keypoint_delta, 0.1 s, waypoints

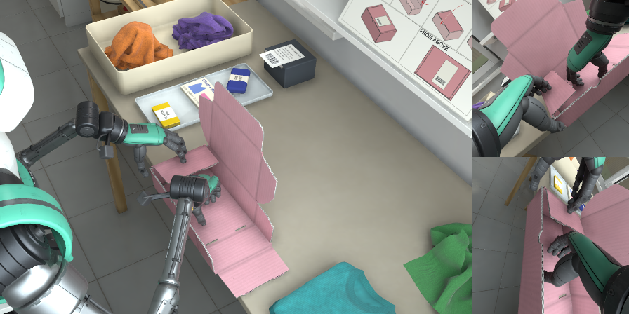R -72 1072 904, 19 98 1, -7 0 100, 43, tips 15 17 124, 21 75 125, 4 76 125, -12 77 122, -28 79 109. L -166 1012 996, 27 96 1, -92 26 -30, 81, tips 15 1 125, 21 -94 125, 3 -96 126, -12 -95 122, -27 -95 107. Base. Camera 1871, 1 70 71, 100 -1 0

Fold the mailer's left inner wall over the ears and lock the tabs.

R501506501499500490499502499t500500500i501504501m500499500l500499500 L506503505476502511506504487t500506500i500494500m501489500r500494500l500494497 B501500500
